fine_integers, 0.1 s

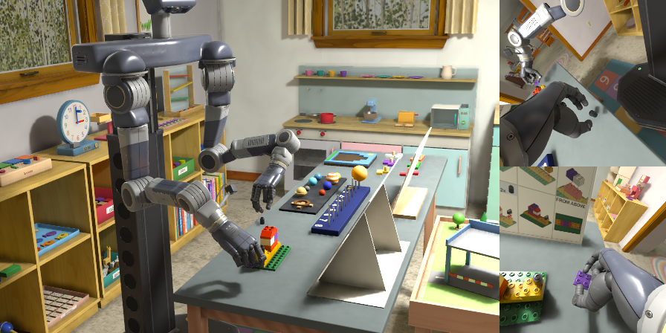R 509 -220 788, 10 33 -94, 99 -17 4, 16, tips 18 25 108, 17 66 109, 6 45 62, -10 43 55, -22 42 50. L 297 155 796, 4 -7 -100, 12 99 -7, 28, tips 15 -25 124, 24 -68 125, 6 -68 125, -10 -40 66, -21 -39 60. Base. Camera 1317 -1365 1444, -56 79 -27, 82 57 -3
50873,-21989,78776,-22208,-18917,-4353,1585,1810,2485,10767,1734,6632,10883,605,4507,6217,-1000,4300,5531,-2182,4191,5028,29704,15487,79591,1779,30944,-1064,2823,1475,-2511,12441,2386,-6833,12530,625,-6833,12518,-1008,-3988,6593,-2121,-3867,5976,0,0,0

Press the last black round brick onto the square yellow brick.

49400,-17603,81151,-20691,-20029,-5002,61,1910,4285,9867,2034,4832,9883,606,4525,6207,-1011,4358,5529,-2140,4189,5014,29728,15482,79582,1779,30947,-1065,2828,1490,-2495,12441,2384,-6839,12528,620,-6767,12487,-1019,-4064,6496,-2176,-3942,5906,-9,0,-4
